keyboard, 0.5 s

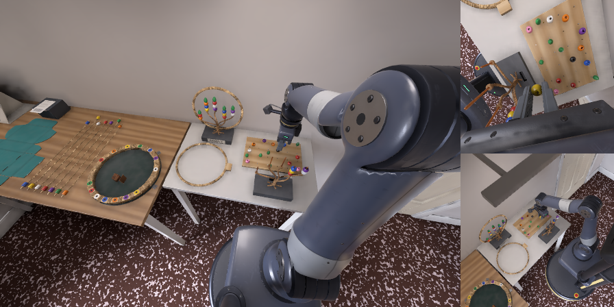R 200 506 413, 0 100 0, 32 0 95, 19. Base. Camera 714, 0 81 59, 100 0 0

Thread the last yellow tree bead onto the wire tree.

> a43 r63 s65 e7 x10
